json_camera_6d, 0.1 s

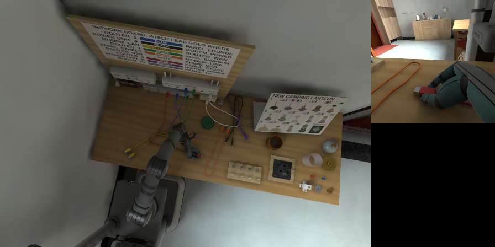R 77 197 1333, 72 34 60, -29 94 -19, 3, tips 14 28 105, 14 51 106, 6 37 57. Base. Camera 1356, 1 -19 -98
{"arm": {"position": [0.077, 0.197, 1.333], "rotation": [0.626, 0.039, -0.779, -0.289, 0.939, -0.185], "gripper": 0.003, "thumb": [0.014, 0.028, 0.105], "index": [0.014, 0.051, 0.106], "middle": [0.006, 0.037, 0.057]}, "base": [0.000, 0.000, 0.000]}

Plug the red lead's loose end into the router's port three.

{"arm": {"position": [0.077, 0.194, 1.320], "rotation": [0.626, 0.039, -0.779, -0.289, 0.939, -0.186], "gripper": 0.000, "thumb": [0.014, 0.041, 0.101], "index": [0.015, 0.038, 0.101], "middle": [0.006, 0.037, 0.055]}, "base": [0.000, 0.000, 0.000]}
